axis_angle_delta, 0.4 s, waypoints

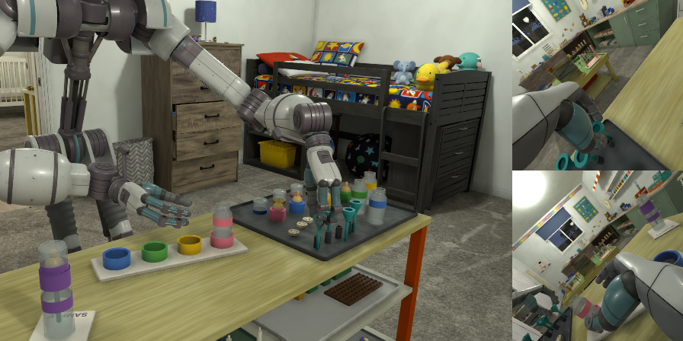R 581 -44 105, 64 73 -24, 75 -66 0, 72, tips 21 12 153, 30 104 155, 6 104 154. L 825 188 102, -1 0 -100, -90 44 1, 29, tips 21 -31 154, 30 -79 155, 6 -80 155. Base. Camera 1442 -705 509, -66 70 -27, 72 69 4

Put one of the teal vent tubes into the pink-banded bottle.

right position: 0.0 0.0 0.0; gripper: 7.2; thumb: 0.0 0.0 0.0; index: 0.0 0.0 0.0; middle: 0.0 0.0 0.0
left position: 0.0 0.0 0.0; gripper: 1.0; thumb: 0.2 -2.3 -0.7; index: -0.1 1.4 -0.5; middle: 0.0 0.6 -0.3
base: 0.0 0.0 0.0
